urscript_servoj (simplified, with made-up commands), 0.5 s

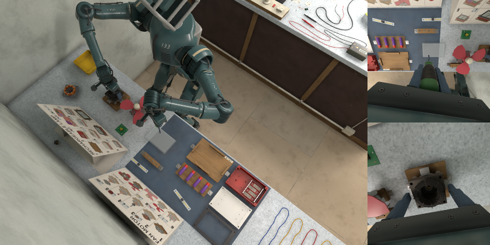R joints 112 20 -126 104 -74 59 62, 426 -77 85, 0 0 -100, 18 -98 0, 94. L joints 125 66 -98 106 111 -110 39, 388 331 320, 0 1 -100, -5 -100 -1, 29. Torso joints 367. Base. Camera 599 780 1422, -25 -31 -92, -77 64 0
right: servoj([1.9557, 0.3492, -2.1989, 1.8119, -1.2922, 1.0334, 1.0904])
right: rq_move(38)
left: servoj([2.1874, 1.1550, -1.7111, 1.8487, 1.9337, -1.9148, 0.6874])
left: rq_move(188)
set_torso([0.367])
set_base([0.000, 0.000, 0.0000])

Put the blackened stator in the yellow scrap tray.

right: servoj([1.9445, 0.3448, -2.2053, 1.8101, -1.3039, 1.0225, 1.0978])
right: rq_move(131)
left: rq_move(253)
set_base([0.000, 0.000, 0.0001])
